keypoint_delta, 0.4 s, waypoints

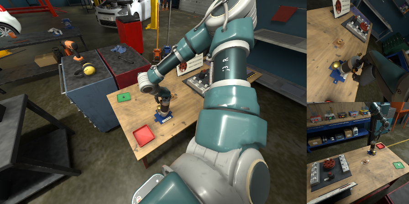R 49 488 416, -1 100 -1, 86 1 51, 14, tips 15 27 124, 15 67 125, 7 44 74, -10 40 66, -21 39 59. Base. Head -38 50. Camera 1552, 0 77 64, 100 0 0

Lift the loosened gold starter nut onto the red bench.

R500501501496501498504501502t500499500i500500500m500500500r500500500l501500500 B500500500 E501500
